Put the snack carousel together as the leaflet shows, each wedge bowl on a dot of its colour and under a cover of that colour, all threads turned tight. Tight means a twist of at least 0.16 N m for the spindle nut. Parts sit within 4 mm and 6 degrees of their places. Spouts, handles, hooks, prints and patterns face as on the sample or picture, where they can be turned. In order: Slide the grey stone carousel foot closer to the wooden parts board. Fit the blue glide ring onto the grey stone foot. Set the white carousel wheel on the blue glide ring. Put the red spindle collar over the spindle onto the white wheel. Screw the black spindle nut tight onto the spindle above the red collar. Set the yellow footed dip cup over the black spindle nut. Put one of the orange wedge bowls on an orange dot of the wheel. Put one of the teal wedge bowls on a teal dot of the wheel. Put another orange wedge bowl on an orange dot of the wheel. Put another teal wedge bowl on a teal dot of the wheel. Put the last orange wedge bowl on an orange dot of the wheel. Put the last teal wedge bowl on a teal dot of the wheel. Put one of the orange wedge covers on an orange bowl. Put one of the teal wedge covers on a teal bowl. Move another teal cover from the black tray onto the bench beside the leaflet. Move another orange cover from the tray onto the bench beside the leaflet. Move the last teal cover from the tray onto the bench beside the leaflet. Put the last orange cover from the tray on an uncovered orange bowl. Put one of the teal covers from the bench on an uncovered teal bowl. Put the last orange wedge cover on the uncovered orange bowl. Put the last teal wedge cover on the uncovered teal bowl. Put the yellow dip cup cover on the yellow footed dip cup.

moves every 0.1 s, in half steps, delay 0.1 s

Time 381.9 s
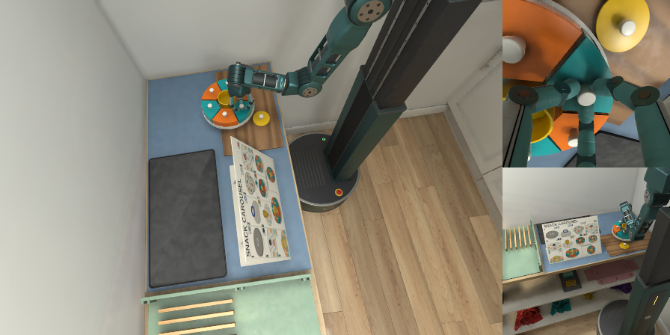C568 R470754425502599486515485402018t500483651i515509652m484509652e536709418

R500486502t500495501
R500472502
R521466498503506505500i502501500
R555474491510514512500
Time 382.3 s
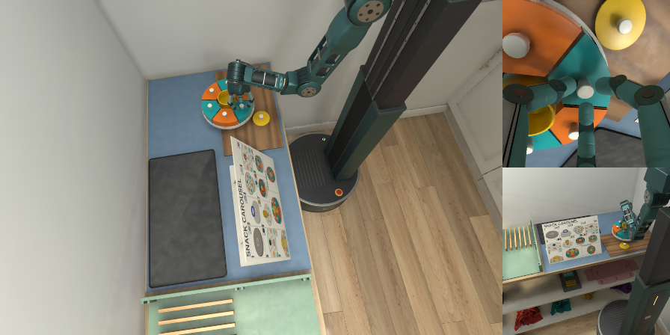C568 R470750425502599486515486402026t500478652i518510652m481511652e535709418

R583502485514520519500
R594532479517522524500t500499500i502501500m499501500
R583554483513520523500t500498500m498501500
R559562490508516518500
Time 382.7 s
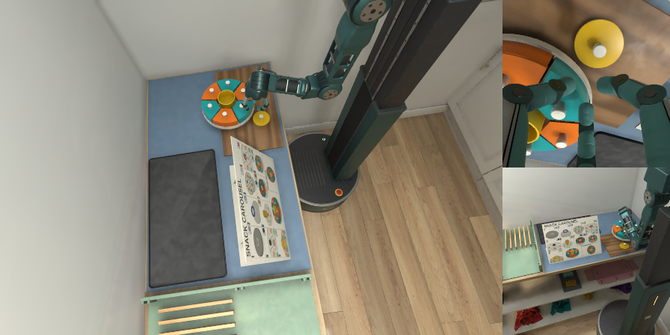C568 R487752422486599497502497400028t500478652i519511652m481511652e554713418

R531556496504510509500
R511542498
R500524500500500500500
hold
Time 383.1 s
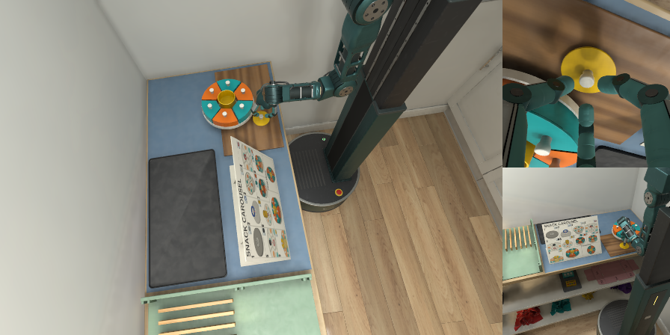C568 R492762422479598501496500400031t500476652i520512652m480512652e567713420

R502502500
hold
hold
R498506500
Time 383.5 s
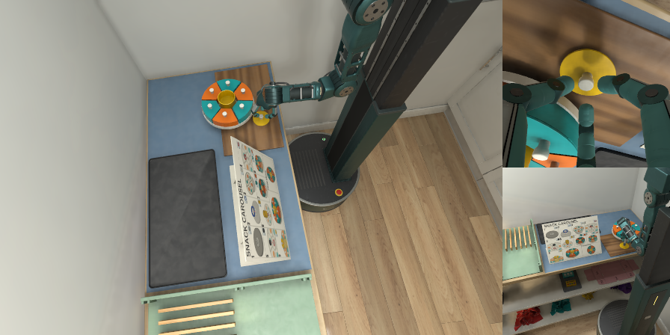C568 R493763422479598501496500400031t500476652i520512652m479512652e567713420

R496514499
R496522499
R496524499t500501500i499500500m501500500
R496522499t500505500i496498500m504498500
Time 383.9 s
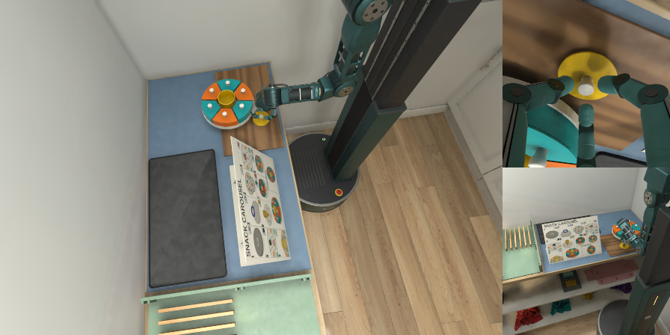C568 R492766421480598501497500400031t500476652i520512652m479512652e567713420

R496518499
R498510502t500505500i496498500m504498500
R500504502t500504500i496498500m504498500
Rt500504500i496498500m504498500
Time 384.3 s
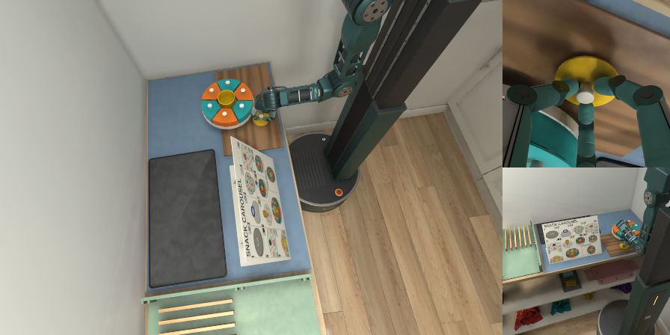C568 R491770422479598501496500400021t500482652i516509652m483510652e566713420

Rt500505500i496497500m504497500
R500500498t500501499i498499499m502499499
Rt500504498i495497497m506497497
Rt500507496i491495494m510494494
Rt500509496i489494494m511493494
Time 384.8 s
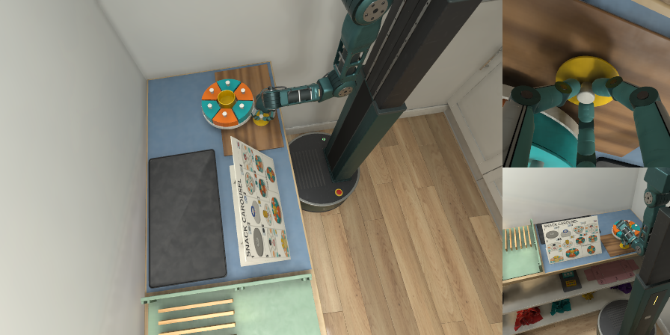C568 R491770421479598501497500400017t500484652i514508653m485509653e566713420

Rt500508496
R500488500502500502500
R500472502502498502500
R500442502499496504500
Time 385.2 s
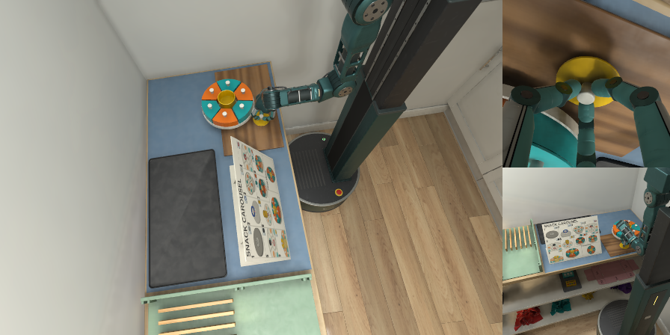C568 R491769421479598501497501400015t500485652i513508652m486508652e567713420

R500414500499494506500
R494396501500494508500
R485392505502494509500
R463400512501496506500
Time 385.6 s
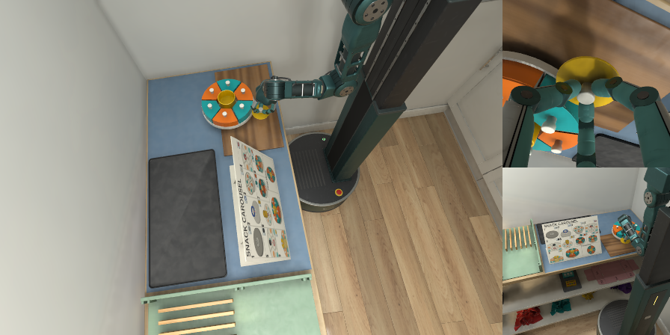C568 R491753422475597500500500400015t500485652i513508652m486508652e567713420

R440416522501500506500
R418440532501504506500
R404466537501506504500
R395486541502506502500
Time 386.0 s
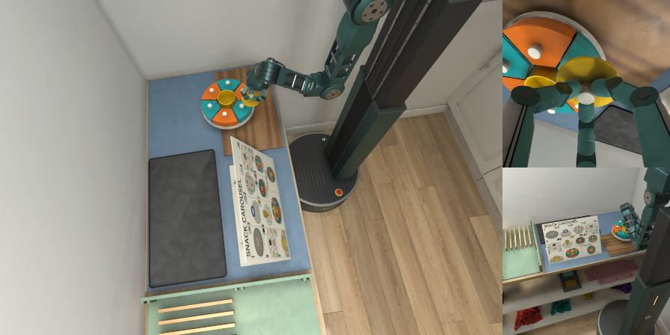C568 R479735426470595501501501400015t500485652i513508652m486508652e553713418

R395500541502506502500
R411518534501506504500
R433536527
R460542514
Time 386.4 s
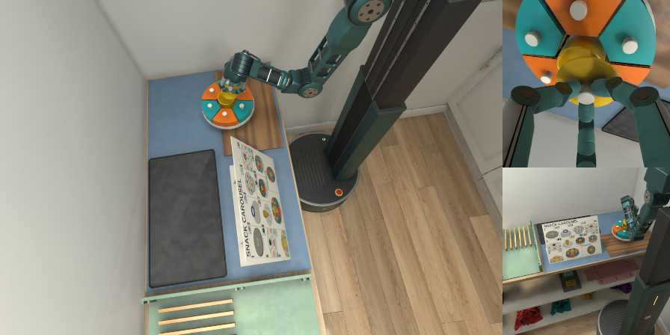C568 R458735434469595502496501400015t500485652i513508652m486508652e535709418

R485534505
R498522500
hold
hold
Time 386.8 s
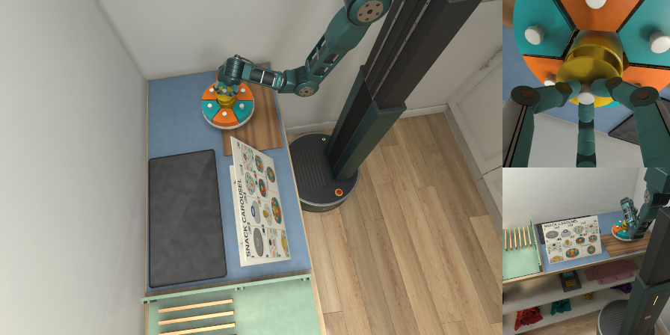C568 R453741436468595503496502400015t500485652i513508652m486508652e533708418

hold
R500506498501502504500
R500514498
R502516498501500504500
